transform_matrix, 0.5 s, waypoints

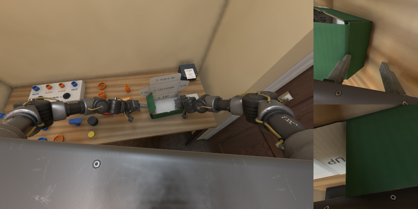R 585 -120 24, 58 18 -79, -29 96 1, 2. L 488 126 61, 35 -60 -72, -15 72 -68, 60. Base. Head 4 62. Camera 113 4 834, 47 3 -88, 7 -100 0
right matrix: -0.762 -0.290 0.579 0.585 -0.225 0.957 0.183 -0.120 -0.607 0.009 -0.795 0.024; gripper: 0.002
left matrix: -0.925 -0.149 0.350 0.488 -0.344 0.718 -0.604 0.126 -0.161 -0.679 -0.716 0.061; gripper: 0.060
base: 0.000 0.000 0.000
head: 0.071 1.083

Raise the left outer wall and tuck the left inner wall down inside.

right matrix: -0.756 -0.290 0.587 0.584 -0.227 0.957 0.181 -0.119 -0.614 0.003 -0.789 0.019; gripper: 0.000
left matrix: -0.897 -0.156 0.414 0.507 -0.352 0.818 -0.455 0.086 -0.268 -0.553 -0.789 0.080; gripper: 0.057
head: 0.069 1.083
